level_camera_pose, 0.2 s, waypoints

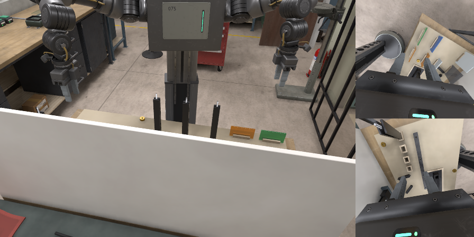R -396 548 841, 0 100 0, 21 0 98, 46. L 431 539 956, 0 100 0, 4 0 -100, 50. Base. Camera 1722, 1 62 79, 100 -1 0
R401637460500600500521500598046 L608635489500600500504500400050 B500500500

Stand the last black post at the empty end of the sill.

R386638457500600500521500598046
